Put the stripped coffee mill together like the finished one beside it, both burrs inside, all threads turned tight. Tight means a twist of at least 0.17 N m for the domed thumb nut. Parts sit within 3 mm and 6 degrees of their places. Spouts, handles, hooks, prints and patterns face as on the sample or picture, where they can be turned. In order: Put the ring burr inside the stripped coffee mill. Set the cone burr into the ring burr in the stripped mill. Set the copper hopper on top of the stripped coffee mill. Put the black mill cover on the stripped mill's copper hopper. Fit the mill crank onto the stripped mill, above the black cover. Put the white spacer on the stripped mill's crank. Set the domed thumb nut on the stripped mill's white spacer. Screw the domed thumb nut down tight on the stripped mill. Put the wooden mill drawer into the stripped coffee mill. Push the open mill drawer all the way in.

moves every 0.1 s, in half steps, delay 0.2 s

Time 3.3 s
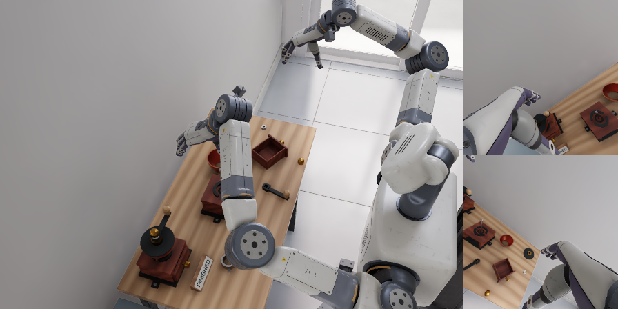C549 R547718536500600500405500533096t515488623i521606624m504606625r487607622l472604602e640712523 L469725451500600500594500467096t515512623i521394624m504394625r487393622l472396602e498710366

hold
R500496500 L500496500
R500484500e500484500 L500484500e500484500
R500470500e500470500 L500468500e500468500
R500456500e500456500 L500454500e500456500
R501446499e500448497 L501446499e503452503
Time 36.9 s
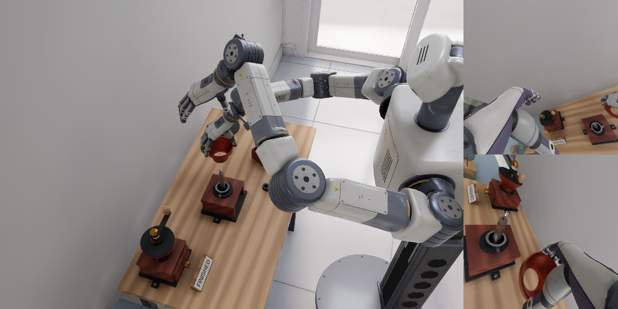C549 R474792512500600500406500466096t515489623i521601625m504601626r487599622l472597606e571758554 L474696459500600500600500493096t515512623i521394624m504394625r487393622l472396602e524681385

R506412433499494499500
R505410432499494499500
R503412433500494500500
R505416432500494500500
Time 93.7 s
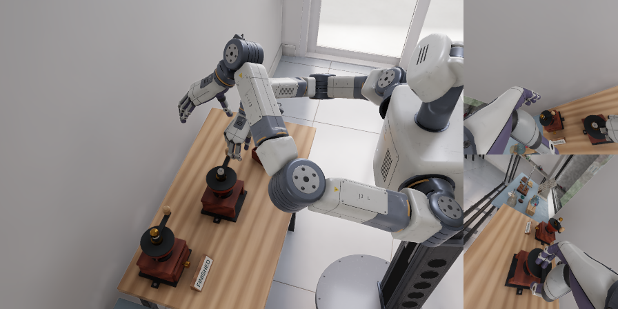C549 R499775493498600500444499417035t515521625i524572625m506572625r490540566l478539560e576758557 L474696459500600500600500493096t515512623i521394624m504394625r487393622l472396602e524681385

R586538553499478499500
R588538553499478499500
R586538553501478499500
R587540554501478499500
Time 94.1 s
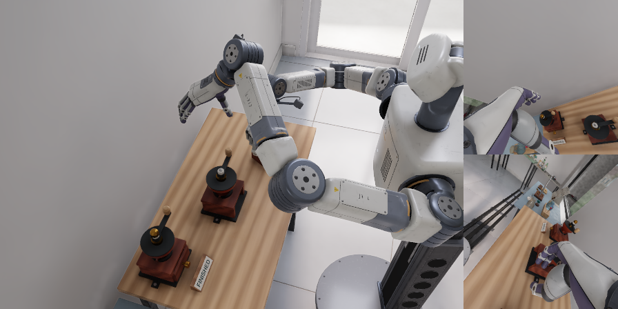C549 R517783504499600500457499410035t515521625i524572625m506572625r490540566l478539560e597753567 L474696459500600500600500493096t515512623i521394624m504394625r487393622l472396602e524681385

R586540553500480497500e582424536
R587538551500480497500e570398534
R571534542500484500500e546400525
R556528532500486500500e534442511
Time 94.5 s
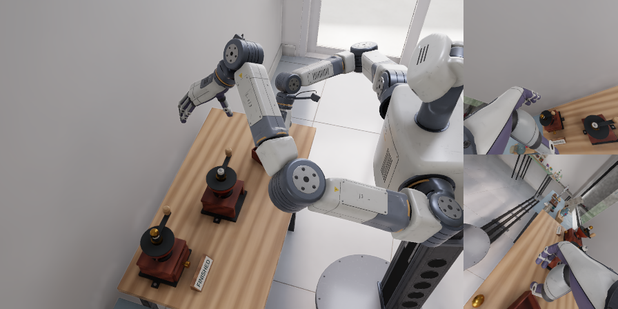C549 R535791515499600500471500404035t515521625i524572625m506572625r490540566l478539560e614736576 L474696459500600500600500493096t515512623i521394624m504394625r487393622l472396602e524681385

R547526526500486497500e541506495
R546538528500486497500e544536487
R541560526501484499500e530536487
R531580519501482499500
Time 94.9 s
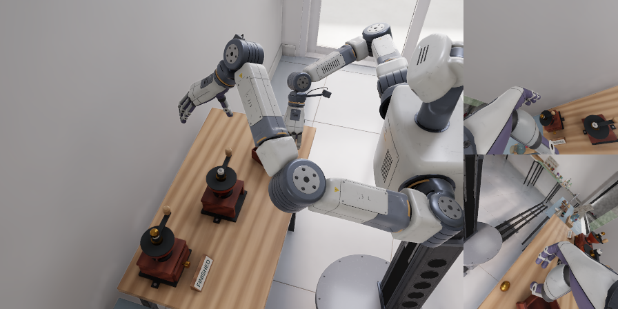C549 R547797522499600500482500402035t515521625i524572625m506572625r490540566l478539560e623732576 L474696459500600500600500493096t515512623i521394624m504394625r487393622l472396602e524681385

R516590510501486499500
R503584503500492500500
R499564499
R501538499
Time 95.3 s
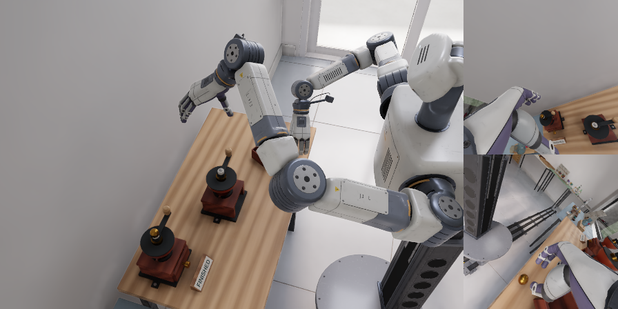C549 R552811525500600500491500400035t515521625i524572625m506572625r490540566l478539560e623738574 L474696459500600500600500493096t515512623i521394624m504394625r487393622l472396602e524681385

R503518500
hold
hold
hold
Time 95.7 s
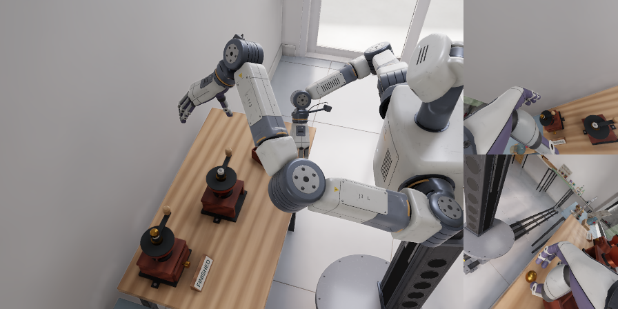C549 R552821525500600500493500400035t515521625i524572625m506572625r490540566l478539560e623745571 L474696459500600500600500493096t515512623i521394624m504394625r487393622l472396602e524681385

R500506500
R500516500
R500526500
R500532500t500506500i499495500m501495500
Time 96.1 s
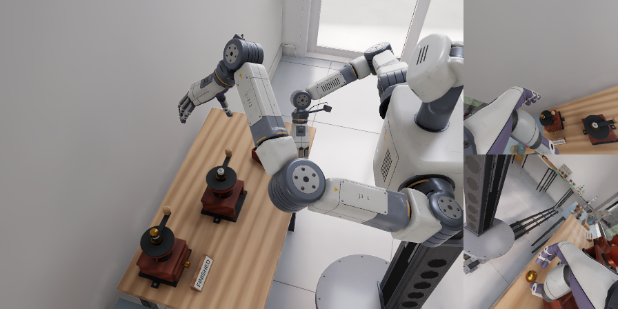C549 R552821525500600500493500400035t515521625i524572625m506572625r490540566l478539560e623745571 L474696459500600500600500493096t515512623i521394624m504394625r487393622l472396602e524681385

R500530500
R499522501t500506500i500495500m500495500
R500512500t500505500i500495500m500495500
Rt500505500i500495500m500495500
